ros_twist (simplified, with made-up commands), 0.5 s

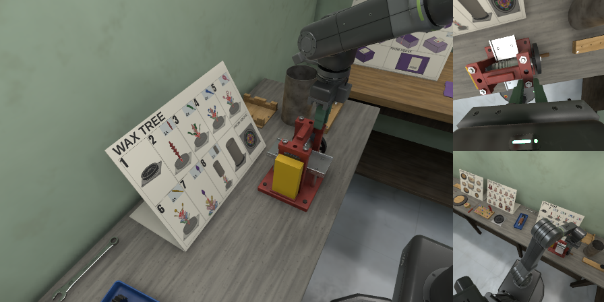R 445 -235 180, 0 1 -100, -11 -99 -1, 20. Camera 326 355 626, 42 -59 -69, -84 -54 -5

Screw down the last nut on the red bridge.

twist: {linear: {x: 0.001, y: -0.002, z: -0.001}, angular: {x: -0.01, y: -0.01, z: 1.50}}
gripper: {position: 0.020}
